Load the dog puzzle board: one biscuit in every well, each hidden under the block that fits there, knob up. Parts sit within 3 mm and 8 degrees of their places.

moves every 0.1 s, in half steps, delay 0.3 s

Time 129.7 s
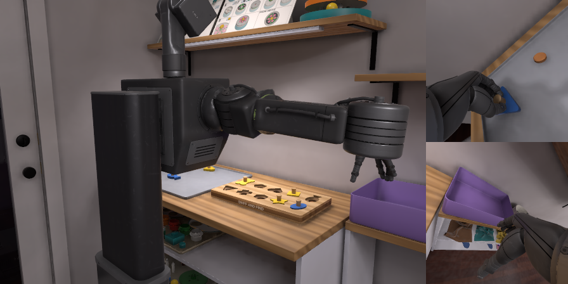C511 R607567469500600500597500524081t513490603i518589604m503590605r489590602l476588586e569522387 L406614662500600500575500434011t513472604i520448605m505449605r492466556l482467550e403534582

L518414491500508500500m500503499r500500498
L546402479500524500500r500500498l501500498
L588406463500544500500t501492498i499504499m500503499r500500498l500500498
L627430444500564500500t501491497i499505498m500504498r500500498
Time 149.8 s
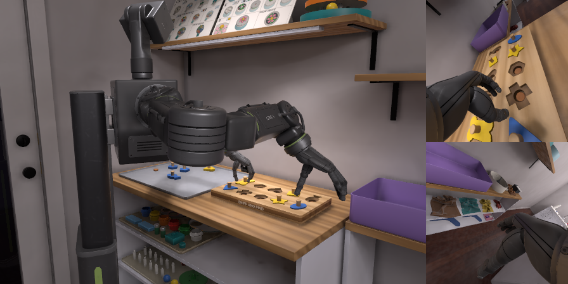C511 R563567438500600501598500480081t513490603i518589604m503590605r489590602l476588586e494522382 L530600586500600500401500515035t513485604i520437605m506437605r492466553l482467547e445539627

L419498681500416500500
L404498676500418500500
L394498671503418501500
L382498663503420501500
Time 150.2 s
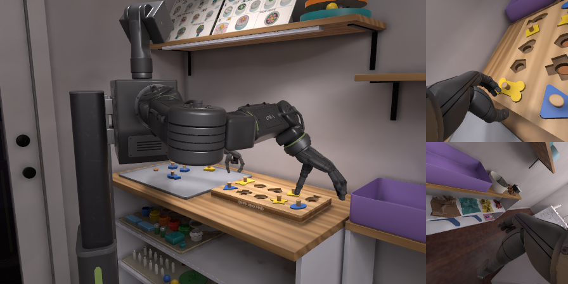C511 R563567438500600501598500480081t513490603i518589604m503590605r489590602l476588586e494522382 L521599615500600499404500471036t513485604i520436605m506437605r492466555l482467550e432532629

L373500656503422501500
L363500647502424499500
L355498638500424500500
L346498626501424502500
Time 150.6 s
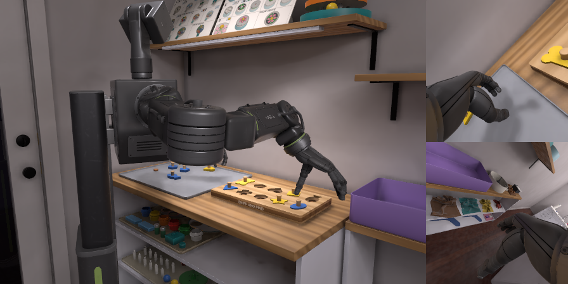C511 R563567438500600501598500480081t513490603i518589604m503590605r489590602l476588586e494522382 L504599642500600499427500431036t513485604i520436605m506437605r492466555l482467550e419525629

L338498616501426502500
L331498606501426502500
L326498597501428502500e458468482
L319498585501428502500
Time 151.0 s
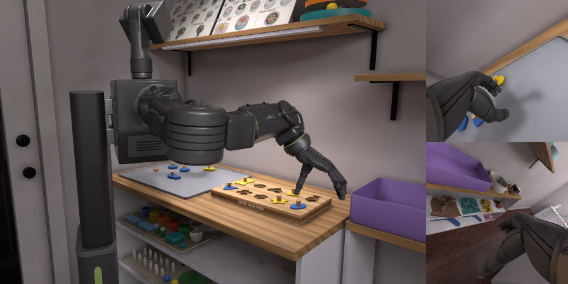C511 R563567438500600501598500480081t513490603i518589604m503590605r489590602l476588586e494522382 L481599665500600499462499407036t513485604i520436605m506437605r492466555l482467550e410517627

L317500575503428501500
L320500561503432501500
L332502548501438502500
L356514534501448502500
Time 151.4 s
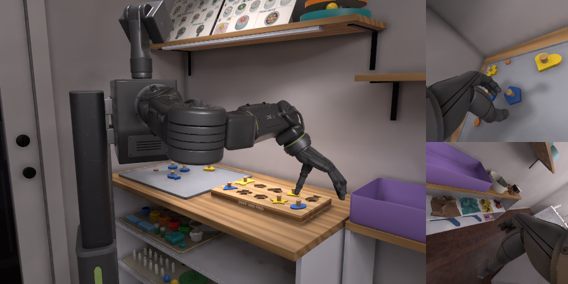C511 R563567438500600501598500480081t513490603i518589604m503590605r489590602l476588586e494522382 L453599681500600499502499400036t513485604i520436605m506437605r492466555l482467550e403511624

L384528523501460502500
L425540513501474502500
L459542506
L485530500500494500500
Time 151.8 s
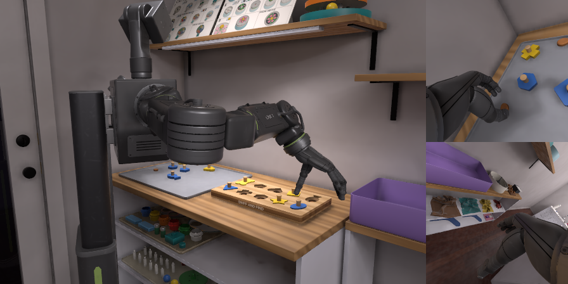C511 R563567438500600500598500480081t513490603i518589604m503590605r489590602l476588586e494521382 L427600689500600500536500407036t513485604i520436605m506437605r492466555l482467550e399508621

hold
hold
L499500498
hold
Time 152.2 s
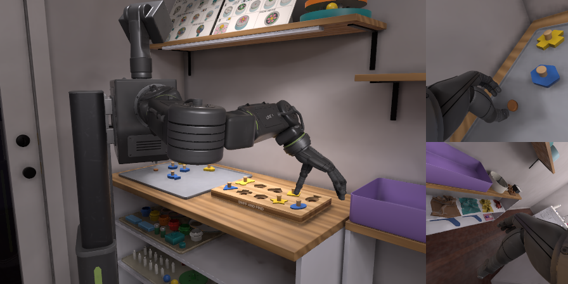C511 R563567438500600500598500480081t513490603i518589604m503590605r489590602l476588586e494521382 L420606690500600500544500410036t513485604i520436605m506437605r492466555l482467550e400510623

hold
L500516500
L500532500
L501546497
L499548498t500497500i500502500m500503500
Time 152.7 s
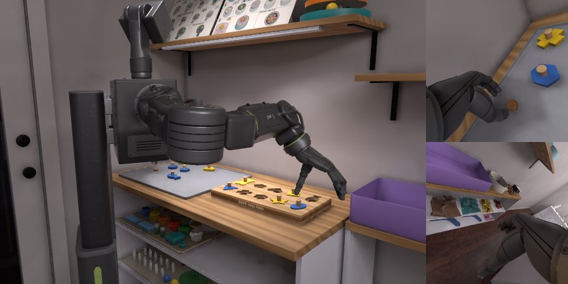C511 R563567438500600500598500480081t513490603i518589604m503590605r489590602l476588586e494521382 L419607690500600500544500410036t513485604i520436605m506437605r492466555l482467550e401510623

L499542498t500495500i500504500m500505500
L499532498
L499518498t500495500i500504500m500505500
Lt500496500i500504500m500504500
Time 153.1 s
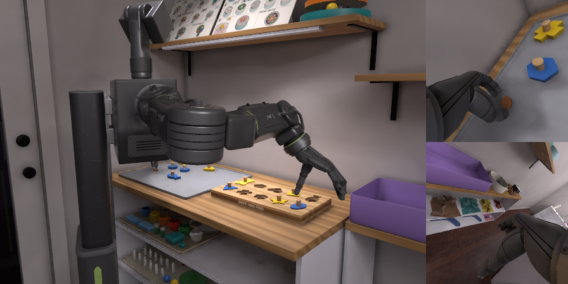C511 R563567438500600500598500480081t513490603i518589604m503590605r489590602l476588586e494521382 L420614690500600500544500410033t513484604i520437605m506438605r492466555l482467550e404514624

Lt500496500
Li500504500
Lt500496499i500501500m500502499
Lt500492498i500503500m500504499r500500498l500500498
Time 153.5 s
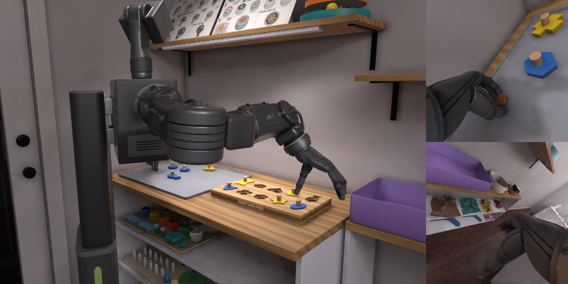C511 R563567438500600500598500480081t513490603i518589604m503590605r489590602l476588586e494521382 L420617690500600500544500410023t513479605i520442605m506444605r492466555l482467550e406517625

Lt501488497i499504499m499505498
Lt501491498r500500497l501500498
L499490498t501493498l501499498
L499472498i500505499m500504499r500500498
L508446499500502500500r500500498l500500498
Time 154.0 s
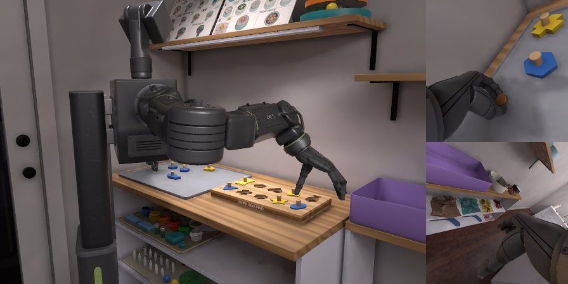C511 R563567438500600500598500480081t513490603i518589604m503590605r489590602l476588586e494521382 L420617690500600500544500410020t513476604i520443605m505445605r492466554l482467549e406517625

L525422499500508500500r500500498l500500498
L559412496500516500500
L603420493500528500500t500492498r500500498l500500498
L641440487500538500500t500490498i499505499r500500498l500499498
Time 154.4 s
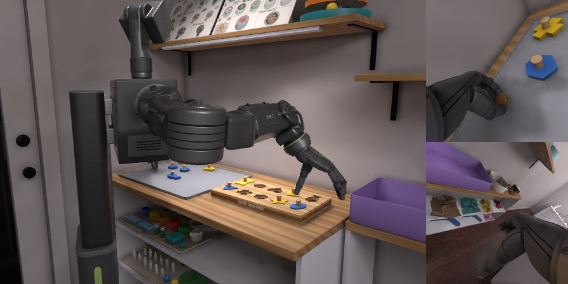C511 R563567438500600500598500480081t513490603i518589604m503590605r489590602l476588586e494521382 L420614690500600500544500410019t513477604i520443605m505446605r492466552l483467547e404515625

L669464480500546500500t501489498i499506499m500504499
L682482470499550498500t501489497i499506498r500499498
L686492460499550498500l500499499
L686498449499552498500t501492498i499505499
